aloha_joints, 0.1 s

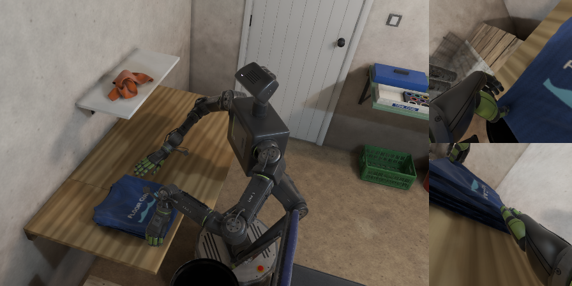R joints 19 53 -48 114 16 -26 36, 474 -150 20, 39 24 -89, 75 48 46, 30, tips 55 104 74, 27 143 97, 4 154 102, -18 145 97, -40 123 85. L joints 65 43 -73 99 45 -94 94, 517 239 63, -13 -11 -98, -72 -67 17, 35, tips 15 -22 124, 21 -72 125, 4 -72 125, -13 -70 122, -28 -70 109. Torso joints 412. Base. Camera 628 1110 1327, -27 -71 -65, -95 29 7
[1.135, 0.759, -1.282, 1.730, 0.788, -1.647, 1.645, 0.37, 0.015, -0.022, 0.124, 0.021, -0.072, 0.125, 0.004, -0.072, 0.125, -0.013, -0.070, 0.122, -0.028, -0.070, 0.109, 0.335, 0.926, -0.838, 1.993, 0.283, -0.449, 0.631, 0.31, 0.055, 0.104, 0.074, 0.027, 0.143, 0.097, 0.004, 0.154, 0.102, -0.018, 0.145, 0.097, -0.040, 0.123, 0.085, 0.412, 0.000, 0.000, 0.000]

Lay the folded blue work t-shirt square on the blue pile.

[1.135, 0.759, -1.281, 1.720, 0.787, -1.641, 1.637, 0.34, 0.015, -0.022, 0.125, 0.021, -0.070, 0.125, 0.004, -0.071, 0.125, -0.013, -0.071, 0.122, -0.028, -0.072, 0.109, 0.335, 0.927, -0.838, 1.993, 0.283, -0.449, 0.631, 0.30, 0.055, 0.104, 0.074, 0.027, 0.143, 0.097, 0.004, 0.153, 0.102, -0.017, 0.145, 0.098, -0.040, 0.124, 0.084, 0.412, 0.000, 0.000, 0.000]
